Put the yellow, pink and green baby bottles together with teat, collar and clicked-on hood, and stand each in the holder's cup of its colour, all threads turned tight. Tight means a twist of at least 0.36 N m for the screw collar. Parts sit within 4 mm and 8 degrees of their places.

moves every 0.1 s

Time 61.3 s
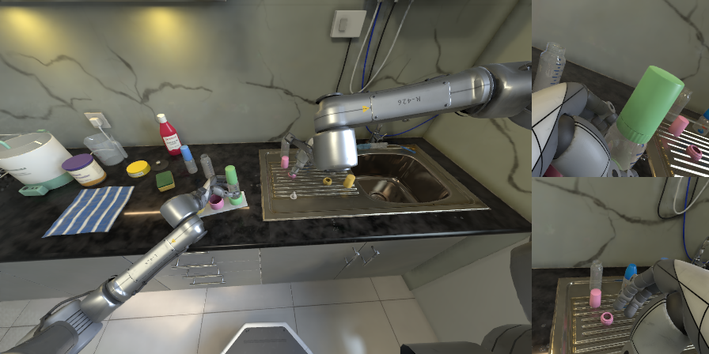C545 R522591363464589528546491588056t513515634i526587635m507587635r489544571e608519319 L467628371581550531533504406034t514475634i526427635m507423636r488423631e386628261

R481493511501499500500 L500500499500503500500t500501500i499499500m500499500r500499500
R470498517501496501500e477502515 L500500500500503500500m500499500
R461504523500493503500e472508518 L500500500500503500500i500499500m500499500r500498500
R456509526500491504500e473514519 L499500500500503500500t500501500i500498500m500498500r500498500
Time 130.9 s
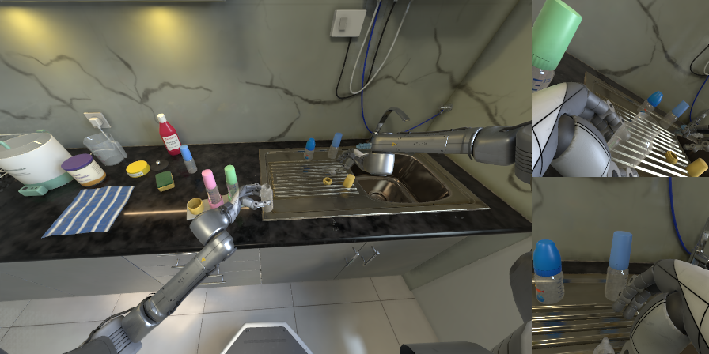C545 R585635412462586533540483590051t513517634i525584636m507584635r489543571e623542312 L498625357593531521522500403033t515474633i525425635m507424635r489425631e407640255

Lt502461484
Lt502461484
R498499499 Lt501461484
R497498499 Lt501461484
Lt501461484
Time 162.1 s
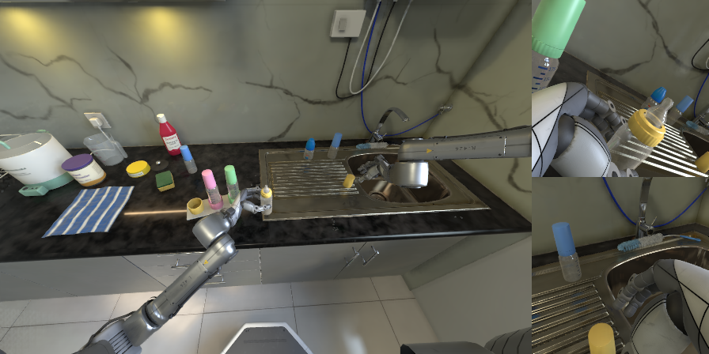C544 R598629390457583535563500577058t513513634i526588635m507588635r489544571e633528297 L498630357591534522522504403033t514475633i527427635m508425635r489425631e408641253

Lt494460485
R499499499 Lt494460485
Lt494460485
R497504502500499500500t501504500i500496500m500497500 Lt494460485
R493514508t501505500i500495500m500495500 Lt494460485
R491521511500499500500i500495500 Lt494460485
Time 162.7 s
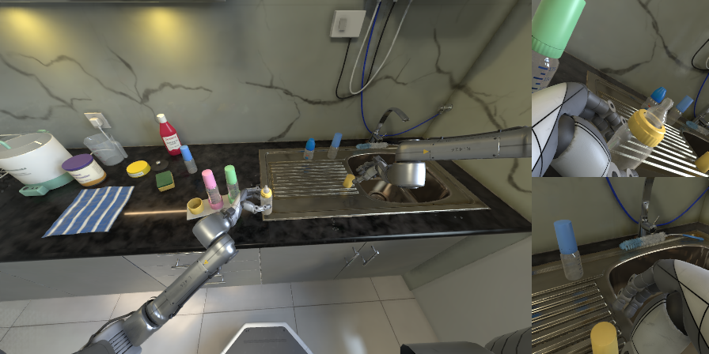C544 R597632391456583535563500578053t513516634i526585636m507585635r489544571e632530300 L498630357591534522522504403033t514475633i527427635m508425635r489425631e408641253

R492521509500498500500t501504500i500495500m500495500 Lt494460485
R494516504t501504500i500495500m500495500 Lt494460485
R496510501i500495500m500495500e499514504 Lt494460485
R497506500500500499500t500503500i500494500m500495500e501513501 Lt494460485
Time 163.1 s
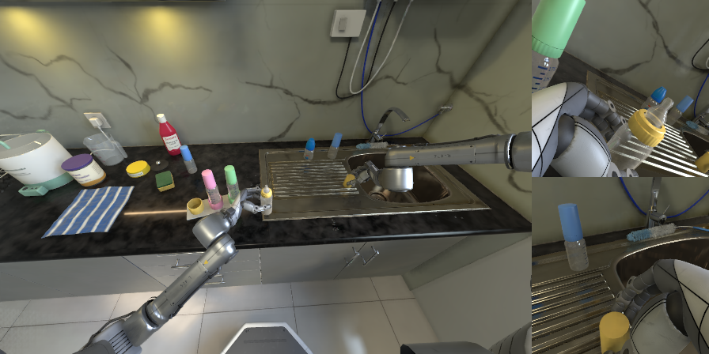C545 R594640394456583534561500579042t514521634i526579636m507579635r489544571e630537303 L498630357591534522522503403033t514475633i527427635m508425635r489426631e408641253

Rt500503500i500494500m500495500e500507501 Lt494460485
R499500500t500503500i500494500m500495500 Lt495460485
Rt501504500i500494500m500495500 Lt495460485
Ri500494500m500495500 Lt495460485
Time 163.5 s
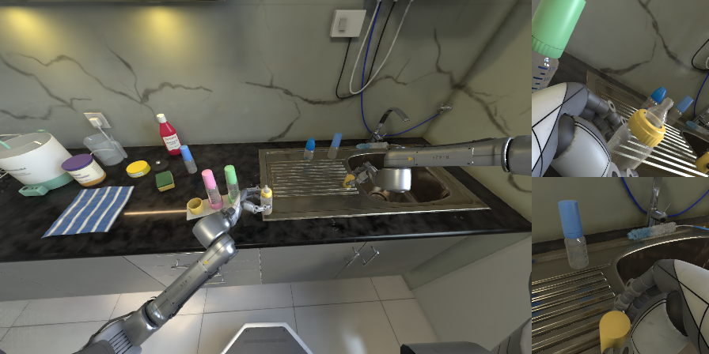C545 R594641394456583534561500579033t514524634i526572636m507573635r489544571e630538303 L498630357591534522522504403033t514475633i527427635m508425635r489426631e408641253

Rt500499500i499499500m500495500 Lt495460485
Rm500495500 Lt495460485
Rt501509499i499494499m500497499 Lt495460485
R498498498t503526494i498486496m499491496r500500497 Lt495460485
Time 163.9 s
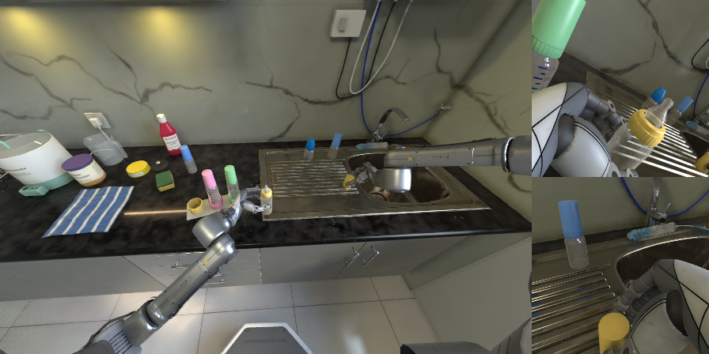C545 R594641394456583534561500579032t514522634i525571636m507569636r489544571e630538303 L498630357591534522522504403033t514475633i527427635m508425635r489426631e408641253

R493491496t503529492i498486495m499490495 Lt495460485i496520493
R486484493501499500500t503529491i498485495m499489495r500500497 Lt495460485
R475479488t503530490i498484494m500488494r500500497 Lt495460485
R465479484501498499500t503531490i498482494m500486494r500500497e498488500 Lt495460485
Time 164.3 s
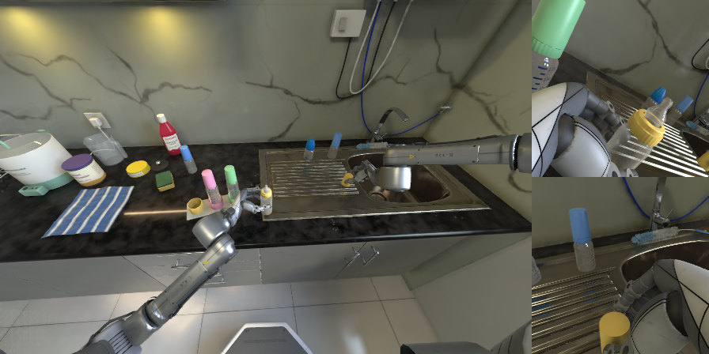C545 R589635392456583534561499580025t515528633i526568635m507569634r489544567e631536301 L498630357591534522522504403033t514475633i525427635m507425635r489426631e407641253

R458479481501497498500t503532489i497481494m499485494r500500497 Lt495461485i498521493
R454481480501495498500t503536486i497479492m499483493r500501497 Lt495461485
R453482480501495499500t504540483i496478491m499482492r500501497 Lt495461485
R453482480501495499500t504541483m499483492r500501497 Lt495460485
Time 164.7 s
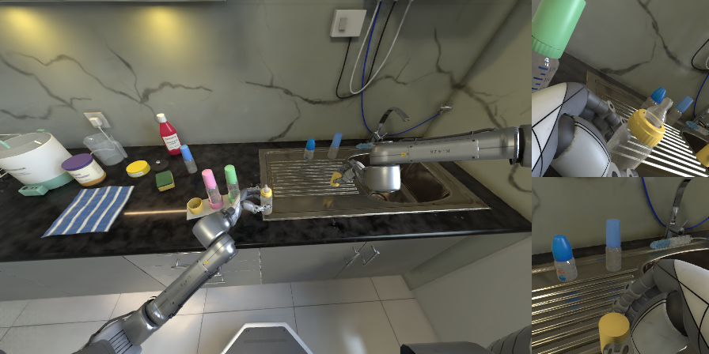C544 R570627384456584533556497583023t515528633i526567635m508567634r489545563e630532303 L498630357591534522522504403033t514475633i526427635m507425635r489426631e408641253

R454480481502495498500t504540483r500501497e488493513 Lt495460485
R454478482502495498500t504540483e484491516 Lt495460485
R454477481501495498500t504540483r500501499 Lt495460485
R455475481501496499500t504540483 Lt495460485
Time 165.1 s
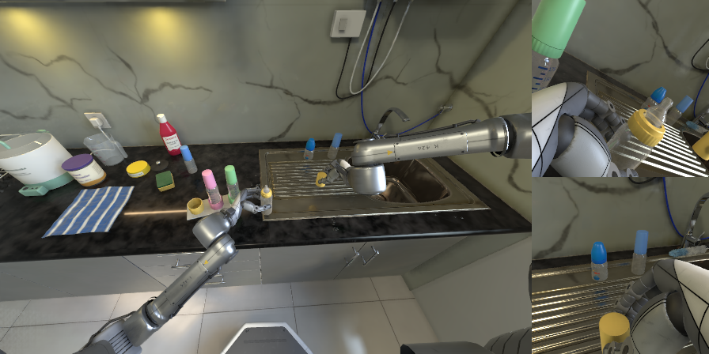C544 R554620377457584532551493586022t515528633i524567635m506567634r489545561e624529308 L498631357591534522522504403033t514475633i526427635m507425635r489426631e408641253

R456474482502496499500t504540483 Lt495460485
R456475482502495498500t504540483 Lt495460485
R456474482502495498500t504540483e475487519 Lt495460485
R457475481501495499500t503540483e473485518 Lt495460485
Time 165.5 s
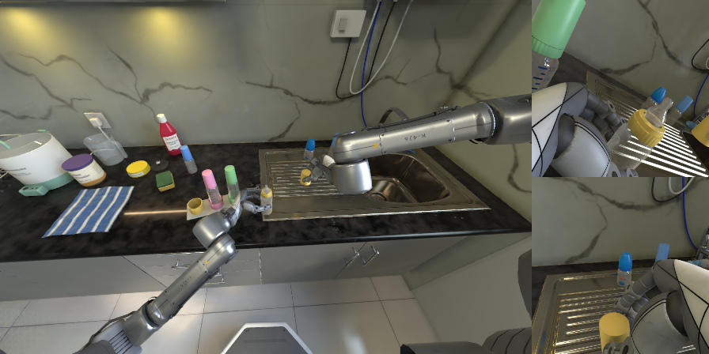C544 R536610370457584532545490589022t515528633i524567635m506567634r489546561e616525315 L498630357591534522522504403033t514475633i526427635m507425635r489426631e408641253

R456475481502495499500t503540483e470487519 Lt495460485
R456476481502495499500t503540483e467489519 Lt495460485
R455477481502496499500t503540483 Lt495460485
R456479481502496499500t503540483 Lt495460485
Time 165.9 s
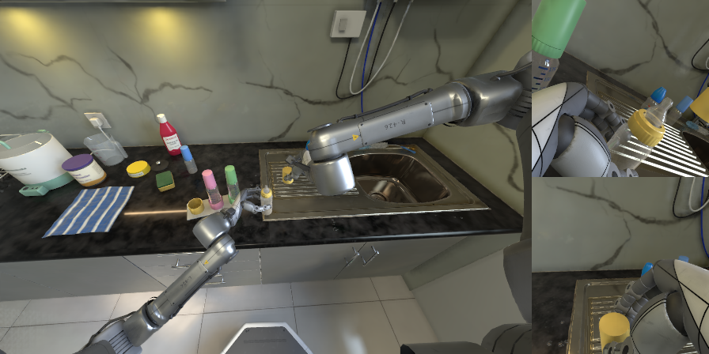C544 R515598361456584531539486591022t515528633i524567635m506567634r489546561e602519323 L498631357591534522522504403033t514475633i526427635m507425635r489426631e408641253

R459483482501497499500t503540483 Lt495460485
R464489484500498499500t503540483 Lt495460485
R473497488t502540483 Lt495460485
R483505492501499500500t502540483 Lt495460485
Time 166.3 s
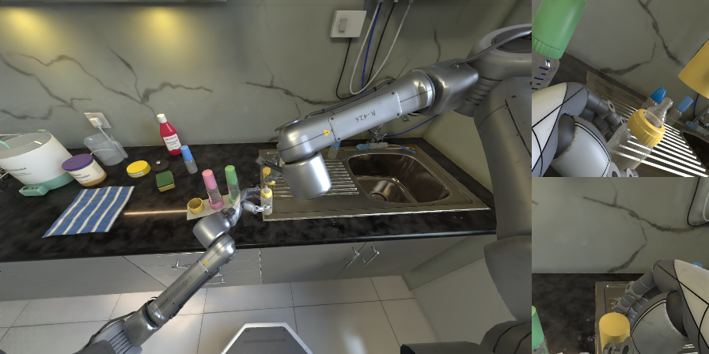C544 R500594355456585531535485592022t515528633i524567635m506567634r489546561e588517330 L498631357591534522522504403033t514475633i526427635m507425635r489426631e408641253

R493512496t502540483e490509507 Lt495460485
R499517498t502540483e493511505 Lt495460485
R501519500t502540483 Lt495460485
R501518500t502540483 Lt495460485
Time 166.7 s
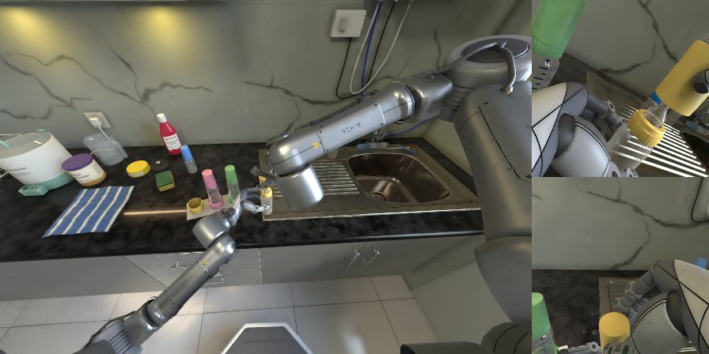C544 R498599354456584531535484592023t515528634i524567635m506567634r489546561e584522332 L498630357591534522522504403033t514475633i526427635m507425635r489426631e408641253

R501511499t502540483 Lt495460485
Rt502540483 Lt495460485
Rt502541483 Lt495460485
Rt502541483 Lt495460485
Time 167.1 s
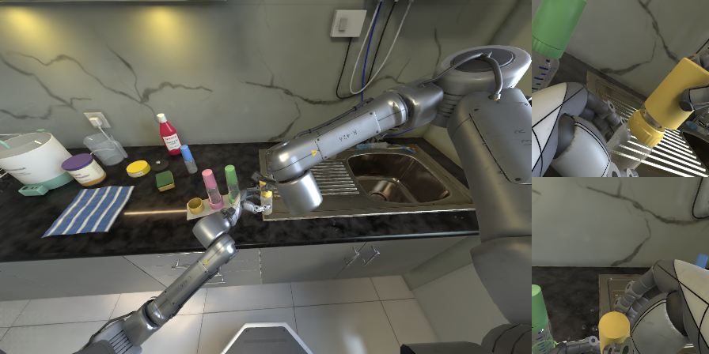C545 R499603354456584531535484592025t515527634i525568635m506568635r489546561e584524333 L498630357591534522522504403033t514475633i526427635m507425635r489426631e408641253

Rt502541483 Lt495460485
Rt502541483 Lt495460485
Rt502542482 Lt495460485
R501499499t502542482 Lt495460485
Rt501542482 Lt495460485
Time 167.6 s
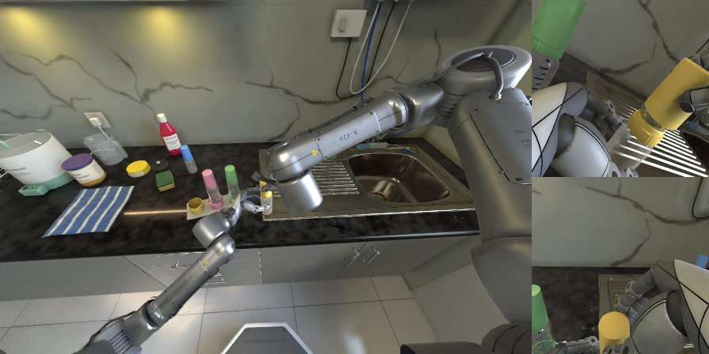C545 R499603354456584531535484592026t515526634i525569636m506568635r489546561e584524333 L498630357591534522522504403033t514475633i526427635m507425635r489426631e408641253

Rt501542482 Lt495460485
Rt501543482 Lt495460485
Rt501543482 Lt495460485
R500502500t501543482 Lt495461485
R499506501t501543482 Lt495461485
R499508502500500499500t501543482 Lt495460485
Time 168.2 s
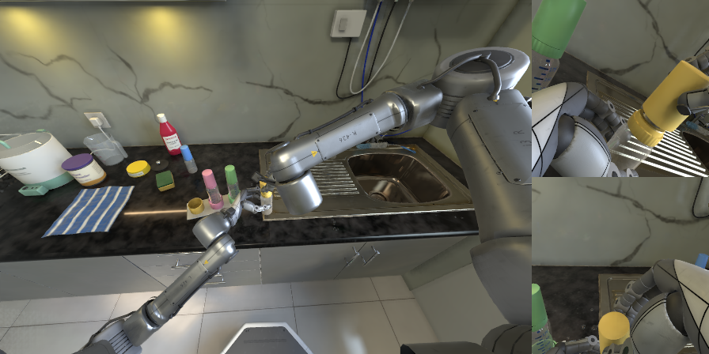C544 R499604355456584531535484592027t514525634i525569636m506568635r489546561e584525333 L498630357591534522522504403033t514475633i526427635m507425635r489426631e408641253

R500507501t501543482 Lt495460485
R501504500t501543482 Lt495460485
R502501502t501543482 Lt495461485
R504500503498500502500t501543482 Lt495461485
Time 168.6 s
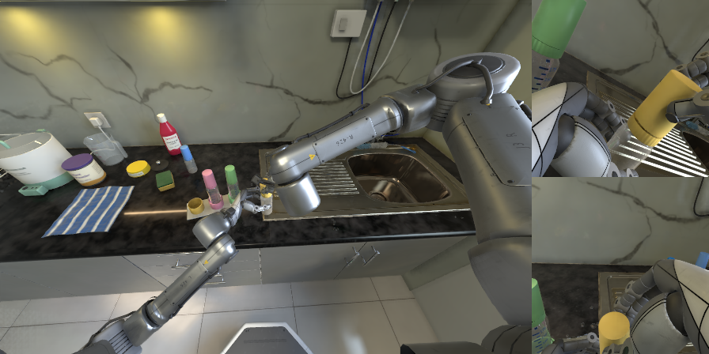C545 R499606356457585531535484592027t514525634i525569636m506568635r489546561e584526334 L498630357591534522522504403033t514475633i526427635m507425635r489426631e408641253

R504501504494500505500t501543482 Lt495461485
R504502503493500506500t501543482m500483492 Lt495461486
R503502502493500506500t501543482 Lt495461486
R501502500495500504500t501543482 Lt495461486
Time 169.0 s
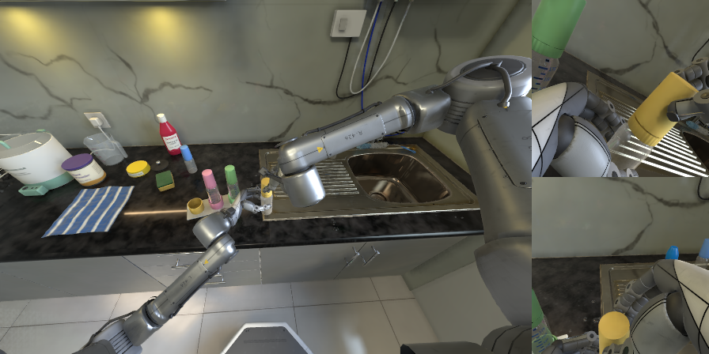C545 R500607357451584523536495593027t514525634i525569636m508569635r489546561e590527331 L498630357591534522522503403033t514475633i526427635m507425635r489426631e408641253

Rt500543482 Lt495461486
Rt500543482 Lt495461485
Rt500543482 Lt495460485
Rt500543482 Lt495460485
R500503499t500543482 Lt495461485
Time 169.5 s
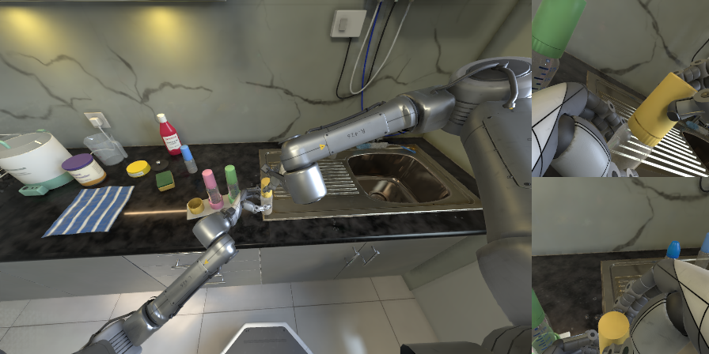C544 R500607357449584522536497593027t514525634i525569636m508569635r489546561e591527331 L498630357591534522522504403033t514475633i526427635m507425635r489426631e408641253

R500507499500501500500t501543482 Lt495461485
R500511499t501543482 Lt495461485
R500515499500501500500t500543482 Lt495461485
R500518499t505543483m497480491 Lt495461485
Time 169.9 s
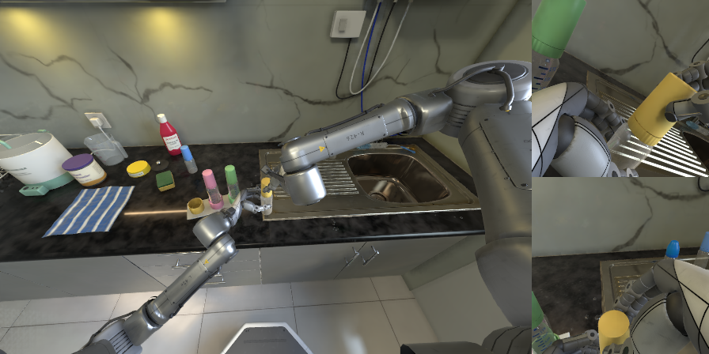C544 R500608357449583523536497593027t515526634i525569636m508569635r489546561e591529332 L498631358591534522522504403033t514475633i526426635m507425635r489425631e408641254

R499519499499501499500t505542483 Lt495461485
R499519499499502499500t505542483 Lt495461485
R499520499t505542483 Lt495462485i497522492
R499516499t505541483 Lt495462485
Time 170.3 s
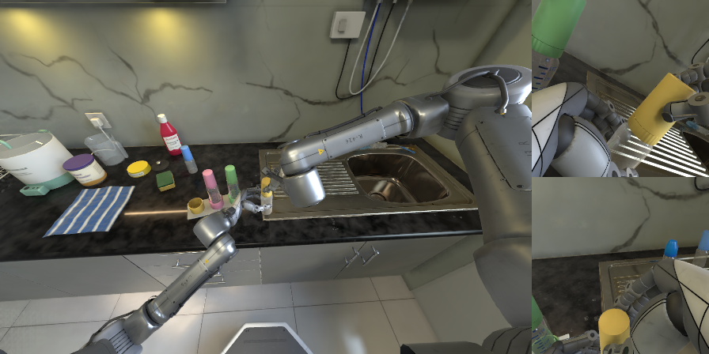C544 R500609358448582524538497592027t515527633i526570636m506570635r489546561e591530333 L498631358591534522522504403033t515474633i526426635m507424635r489425631e408641255

R499510499498502498500t505541483 Lt495462485
R499503499t505541483m500479490 Lt495462485
R499497498t505541483 Lt495462485
R499496498500501499500t505541483 Lt495461485
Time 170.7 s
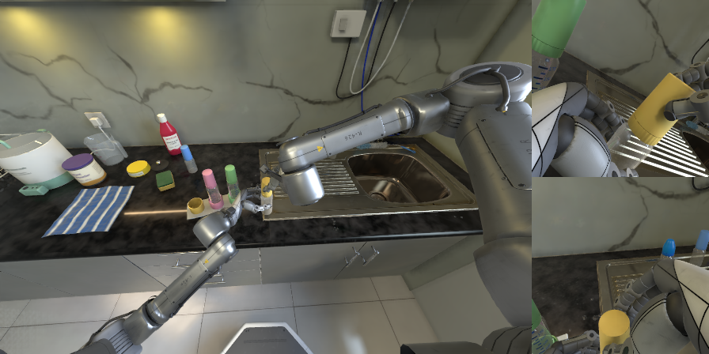C544 R500608357450583524540498592027t515527633i525570636m506570635r489546561e590529332 L498630357591534522522503403033t514475633i525426635m507425635r489426631e408641254

R499499498t505542483 Lt495461486
R500500498500501500500t505542482 Lt495461486
R500501498500501500500t505542483 Lt495461486
Rt505542483e497498501 Lt495461485
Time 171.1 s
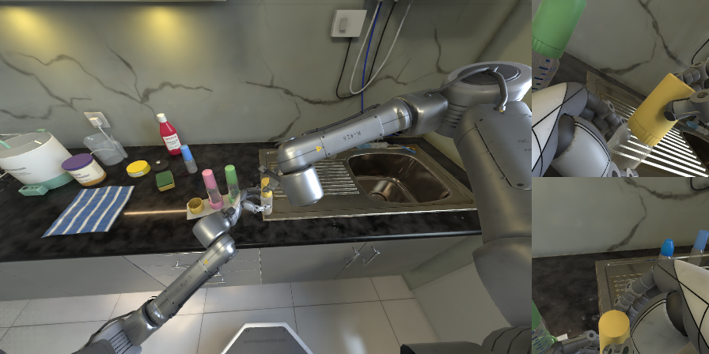C544 R500608357450583525541497591027t515527634i525570636m506570635r489546561e589529332 L498630357591534522522503403033t514475633i525426635m507425635r489425631e408641253

Rt505542483 Lt495461485
Rt505542483 Lt495461485
Rt505542483 Lt495461485
R500499499t505542483 Lt495461485
Rt505542483 Lt495461485
Rt505542482 Lt495461485
Rt505542482 Lt495461485
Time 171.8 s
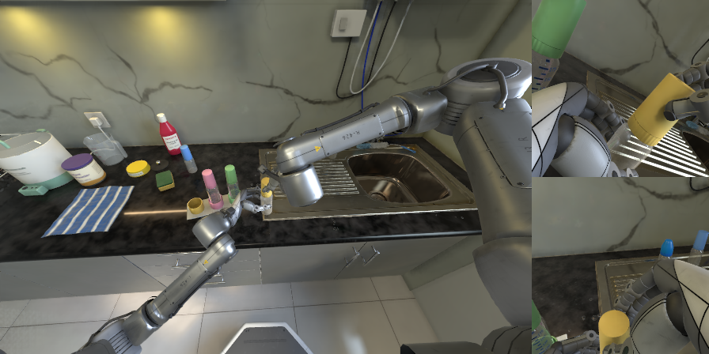C545 R500608357451583525541497591027t515527634i525570636m506570635r489546561e589528332 L498630357591534522522504403033t514475633i525427635m507425635r489425631e408641253

R500500499t503527492i498485496m500487495 Lt496476493i499513496m500507498r500504499
R500500499500502500500t500505499i500497499m500498499 Lt499496500i500502500m500501500r500501500
R500501499500503500500t500499500i500501500m500501500 Lt500499500i500501500
R500501499500503500500 Lt500499500m500501500r500501500
R500500499500503500500t500500499i499501500m500501500 Lt500497500i499500500m499500500r499500500
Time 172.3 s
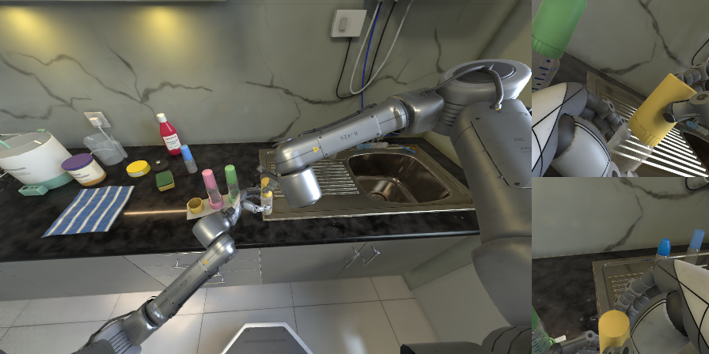C545 R500608357451583526544497590031t514524634i526572636m506571636r489546561e588528333 L498630357591534522522504403038t514478634i526425635m508423635r489424631e408641253

R500500499500503500500t500500499m500501500 Lt501491500i499503500m499501500r500501500
R502497498500503500500t500497500i500504500m500504500 Lt502483497i499507498m499504499r500502499
R509488497t499495500i500509499m500508499r500499504 Lt502475494i498513497m499507498r500504499
R519480498t499493501i500512499m500510500r500499506 Lt502475494
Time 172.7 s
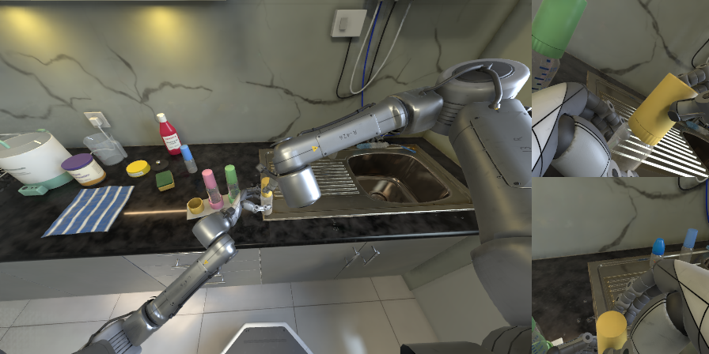C545 R501607356452583528547498588035t514523633i525574636m506574636r489546561e588527332 L498630357591534522522504403037t514476634i525424635m507423635r489424631e408641253

R533477504t499492501i500511500m500511500r500499506 Lt502478494m500507498r500503499
R542476509i500507500m500508500r500499506 Lt501480495i499511497
R546476514t500497500r500499505 Lt501482496i499510498m500506499
R541478514e542482466 L498498498t501483496
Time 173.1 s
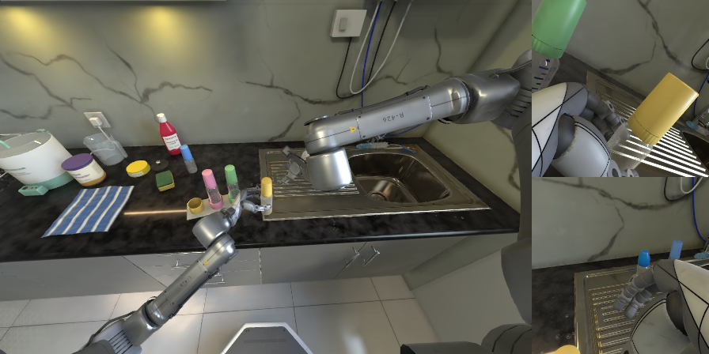C545 R515598359452583528547497588055t513515634i525587636m507586635r489544568e606519321 L498630357591534522522504403035t514475634i525425635m507423635r489424631e408641253

R532483511e531486472 L490492495500499500500t501484497i499509498m500505499r500502500
R521488505 L481485489500498500500t500485497
R509493501 L473479481500496500500t500486497i499508498
L466477475500494500500t500486497i500507498m500504499
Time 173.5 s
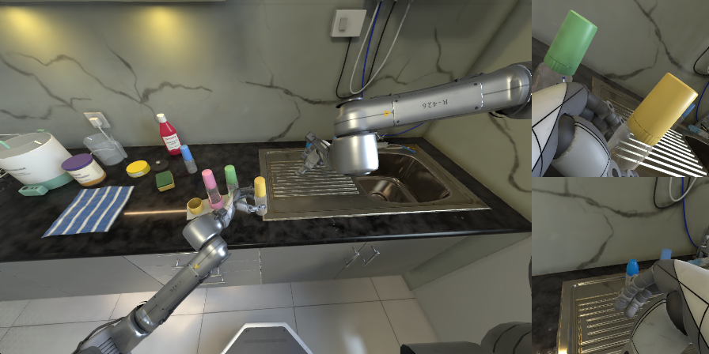C545 R527591363452583528547498588056t513514634i525587635m507587635r489544571e616515312 L491625353590535525525504403036t514476634i525425635m507423635r489424631e403640248

Rt500501500 L460480474500492499500t500487497i500507499
L455485477500491499500t500487497
L452491483500491500500t500486497e478491466
L449496489500491500500t500486497
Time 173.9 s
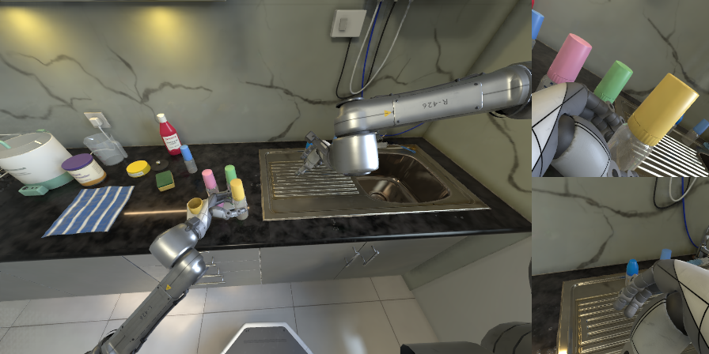C544 R527591363452583528547498588056t513515634i525587635m507587635r489544571e616515312 L473619344587535536537503407036t514476634i526425636m507423635r489424631e396637233

L448499496500491500500t500486497
L448501502500491500500t499486497
L449500509500491500500t499487497i499506498
L451499514500491500500t499487497e484490496
